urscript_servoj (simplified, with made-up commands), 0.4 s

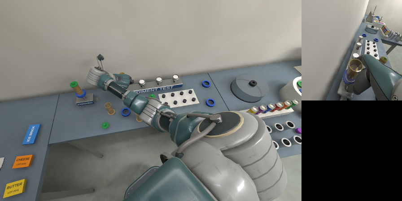R joints 37 7 -24 66 -23 -109 138, 614 -242 96, 37 -21 -91, -51 -86 -1, 47, tips 12 12 124, 24 72 125, 7 75 126, -10 41 58, -21 40 52. Torso joints 762. Base. Head -38 58. Camera 109 -46 709, 42 -33 -85, -62 -78 0
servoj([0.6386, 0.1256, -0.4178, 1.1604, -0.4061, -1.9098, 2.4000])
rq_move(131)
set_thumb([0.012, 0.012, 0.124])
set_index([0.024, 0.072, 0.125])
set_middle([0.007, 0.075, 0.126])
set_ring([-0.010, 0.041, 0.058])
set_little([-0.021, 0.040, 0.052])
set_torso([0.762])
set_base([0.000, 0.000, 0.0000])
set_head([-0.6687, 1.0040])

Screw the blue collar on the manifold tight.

servoj([0.5120, 0.2789, -0.4909, 1.4218, -0.3010, -1.7416, 2.1503])
rq_move(116)
set_thumb([0.012, 0.008, 0.124])
set_index([0.025, 0.074, 0.126])
set_middle([0.007, 0.077, 0.126])
set_ring([-0.010, 0.040, 0.060])
set_little([-0.021, 0.040, 0.053])
